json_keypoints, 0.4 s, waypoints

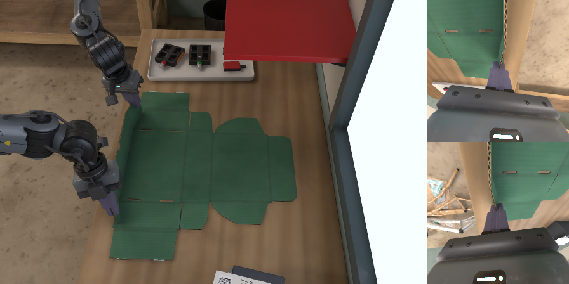R 248 -239 60, 21 -15 -97, 92 35 15, 2. L 201 109 60, 16 20 -97, -98 10 -14, 2. Base. Camera 568 -713 937, -11 63 -77, 99 17 0
{"right": {"points": [222.9, -221.3, 175.7, 237.8, -242.8, 58.1, 258.2, -234.9, 61.3]}, "left": {"points": [181.5, 85.8, 175.9, 190.0, 110.5, 58.2, 211.7, 108.2, 61.4]}, "base": [0.0, 0.0, 0.000]}

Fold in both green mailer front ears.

{"right": {"points": [242.3, -202.1, 178.7, 274.7, -216.5, 63.6, 282.8, -198.0, 65.3]}, "left": {"points": [205.9, 71.9, 178.6, 232.9, 95.7, 63.6, 246.1, 79.1, 65.3]}, "base": [-0.2, 0.4, 0.000]}
